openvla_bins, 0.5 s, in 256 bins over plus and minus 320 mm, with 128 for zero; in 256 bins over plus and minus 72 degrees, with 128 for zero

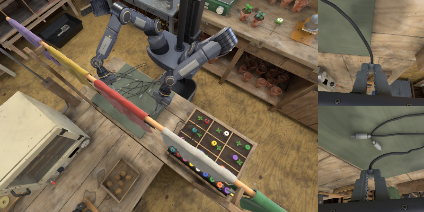R -311 -87 1024, 31 82 47, 90 -41 11, 11. L -16 25 931, -35 77 53, 80 54 -26, 11. Base. Camera 1018, -5 -38 -92

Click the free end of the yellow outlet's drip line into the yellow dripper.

107 129 157 129 134 144 0 128 128 128 128 128 128 0 128 128 128
